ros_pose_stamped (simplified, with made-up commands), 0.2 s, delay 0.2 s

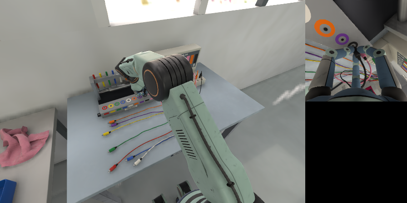R 623 -27 76, 13 -41 -90, 28 -86 43, 10, tips 0 -14 145, 11 5 144, -12 6 145. Base. Camera 47 177 631, 62 -29 -73, -42 -91 0
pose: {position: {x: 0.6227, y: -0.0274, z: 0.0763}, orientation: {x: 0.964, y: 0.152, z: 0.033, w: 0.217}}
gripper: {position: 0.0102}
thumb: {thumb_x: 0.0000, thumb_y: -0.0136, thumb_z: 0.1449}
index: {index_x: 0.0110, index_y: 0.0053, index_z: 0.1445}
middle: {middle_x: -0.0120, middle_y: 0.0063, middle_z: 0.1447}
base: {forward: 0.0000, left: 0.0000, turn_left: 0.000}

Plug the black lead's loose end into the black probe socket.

pose: {position: {x: 0.6227, y: -0.0284, z: 0.0606}, orientation: {x: 0.978, y: 0.155, z: 0.021, w: 0.138}}
gripper: {position: 0.0000}
thumb: {thumb_x: 0.0000, thumb_y: -0.0001, thumb_z: 0.1372}
index: {index_x: -0.0067, index_y: -0.0034, index_z: 0.1329}
middle: {middle_x: 0.0069, middle_y: -0.0028, middle_z: 0.1337}
